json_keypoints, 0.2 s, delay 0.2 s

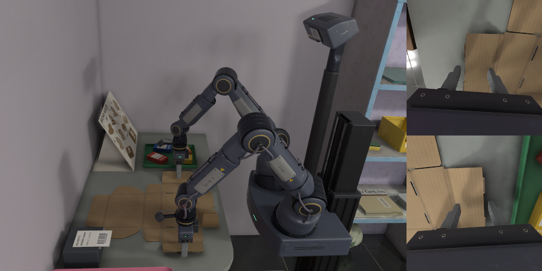R 460 -302 30, 0 7 -100, 0 -100 -7, 56. L 461 185 30, 0 -7 -100, 0 -100 7, 55. Base. Camera 552 1126 908, -12 -90 -43, -99 10 7
{"right": {"points": [460.2, -310.6, 149.8, 460.0, -263.6, 33.0, 459.8, -339.7, 27.3]}, "left": {"points": [461.3, 194.3, 149.7, 460.9, 148.0, 32.9, 461.0, 222.6, 27.3]}, "base": [0.0, 0.0, 0.000]}

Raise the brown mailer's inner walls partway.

{"right": {"points": [460.0, -295.7, 160.4, 460.0, -248.9, 43.5, 459.9, -325.0, 37.9]}, "left": {"points": [459.9, 178.3, 160.5, 459.7, 132.7, 43.3, 459.9, 207.4, 38.2]}, "base": [0.1, -0.1, 0.000]}
